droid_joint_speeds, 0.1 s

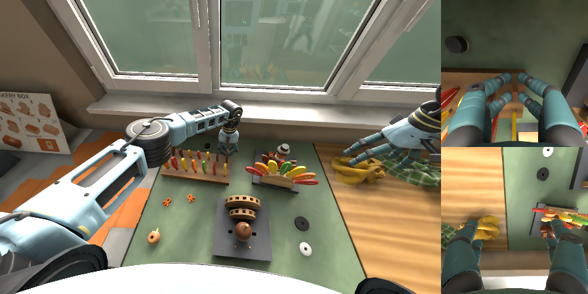R joints 97 84 -85 106 -86 101 112, 413 -420 276, 0 0 -100, 0 100 0, 112, tips 19 -66 131, 19 66 131, -19 66 131, -19 -66 131. L joints 78 -3 -98 40 -90 79 -49, 557 12 73, -6 1 -100, -5 -100 -1, 6, tips 19 11 131, 19 -12 131, -19 -11 131, -19 13 131. Torso joints 689. Base. Camera 129 5 633, 62 6 -78, 9 -100 0

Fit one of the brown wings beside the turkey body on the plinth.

[0.00, 0.00, 0.00, 0.00, 0.00, 0.00, 0.00, 0.00, 0.000, 0.000, 0.000, 0.000, 0.000, 0.000, 0.000, 0.000, 0.000, 0.000, 0.000, 0.000, 0.00, 0.00, 0.00, 0.00, 0.00, 0.00, 0.00, 1.00, 0.000, -0.012, 0.000, 0.000, 0.011, 0.000, 0.000, -0.054, 0.002, 0.000, 0.046, 0.002, 0.000, 0.000, 0.000, 0.00]
